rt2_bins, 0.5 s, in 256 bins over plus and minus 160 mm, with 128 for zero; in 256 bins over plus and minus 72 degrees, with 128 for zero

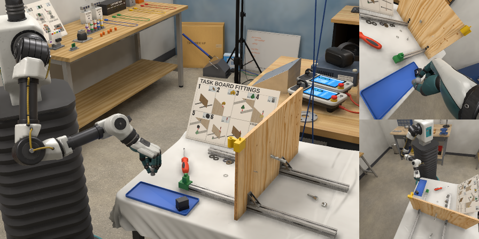R 350 -379 888, 3 -5 -100, 90 -43 5, 1, tips 15 35 124, 16 58 125, 6 44 69, -10 41 62, -21 40 56. Base. Camera -103 -1890 1853, 32 84 -44, 93 -37 -3

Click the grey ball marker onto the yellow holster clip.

0 180 91 191 122 122 124 254 129 132 126 129 124 126 128 128 127 128 128 127 129 128 127 128 128 128
